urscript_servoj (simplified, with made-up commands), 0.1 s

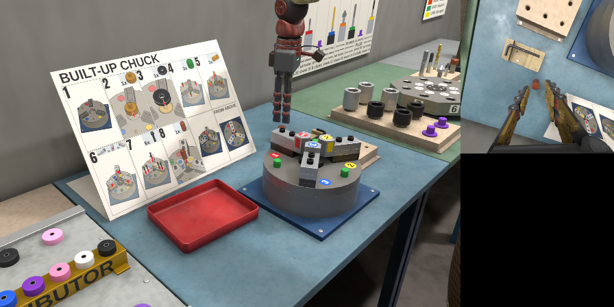R joints -9 35 27 71 0 47 -27, 701 108 90, -1 0 -100, -59 80 0, 36. Torso joints 205. Camera -93 780 507, 75 -47 -47, -53 -85 1
servoj([-0.1587, 0.6100, 0.4758, 1.2438, 0.0024, 0.8124, -0.4788])
rq_move(186)
set_torso([0.205])

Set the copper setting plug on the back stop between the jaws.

servoj([-0.1591, 0.6234, 0.4793, 1.2350, -0.0005, 0.7946, -0.4771])
